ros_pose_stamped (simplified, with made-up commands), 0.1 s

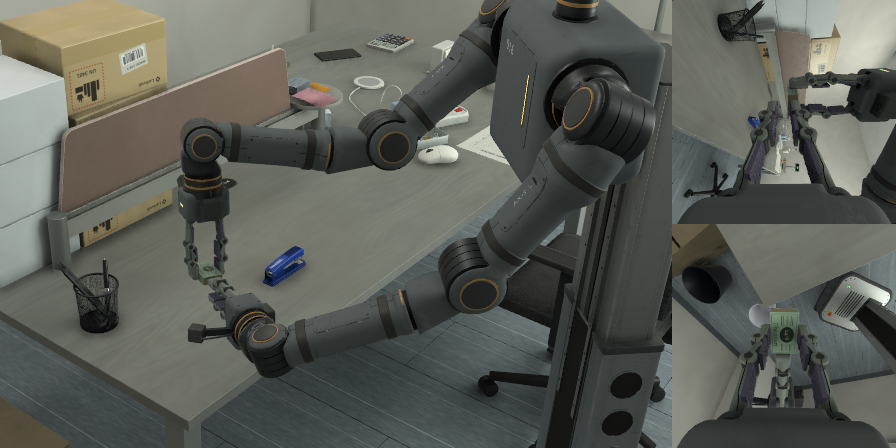R 611 -102 261, -1 14 -99, -95 -32 -3, 34. L 594 -47 241, 33 -94 -14, 1 -14 99, 16. Camera 640 1387 1196, -15 -86 -49, -99 14 4
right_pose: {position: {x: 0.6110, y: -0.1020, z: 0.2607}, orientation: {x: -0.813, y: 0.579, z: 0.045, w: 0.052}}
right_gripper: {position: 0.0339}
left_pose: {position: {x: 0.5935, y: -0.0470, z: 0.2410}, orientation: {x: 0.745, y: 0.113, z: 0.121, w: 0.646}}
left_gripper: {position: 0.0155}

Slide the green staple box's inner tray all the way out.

right_pose: {position: {x: 0.6112, y: -0.1015, z: 0.2608}, orientation: {x: -0.813, y: 0.579, z: 0.045, w: 0.052}}
right_gripper: {position: 0.0308}
left_pose: {position: {x: 0.5970, y: -0.0581, z: 0.2394}, orientation: {x: 0.746, y: 0.112, z: 0.120, w: 0.645}}
